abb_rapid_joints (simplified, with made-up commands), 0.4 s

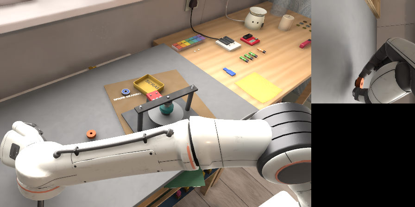R joints -58 36 77 -76 52 17, 609 531 36, 52 -43 -74, 64 77 1, 10, tips 21 44 176, 22 88 178, 10 64 89, -15 61 80, -31 59 73. Torso joints 291. Base. Camera 125 488 641, 59 -40 -70, -50 -86 7
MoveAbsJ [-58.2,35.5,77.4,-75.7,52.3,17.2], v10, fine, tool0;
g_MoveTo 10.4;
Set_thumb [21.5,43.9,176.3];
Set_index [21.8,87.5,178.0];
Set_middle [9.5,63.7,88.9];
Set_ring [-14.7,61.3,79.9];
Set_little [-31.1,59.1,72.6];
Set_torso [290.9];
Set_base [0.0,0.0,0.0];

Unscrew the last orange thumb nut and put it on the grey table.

MoveAbsJ [-60.3,38.3,77.8,-85.7,56.7,21.3], v100, fine, tool0;
g_MoveTo 0.0;
Set_thumb [22.7,58.3,172.4];
Set_index [23.9,74.1,174.1];
Set_middle [9.4,63.7,88.8];
Set_ring [-15.1,61.8,79.5];
Set_little [-30.3,58.9,73.2];
Set_base [-0.1,0.0,0.0];
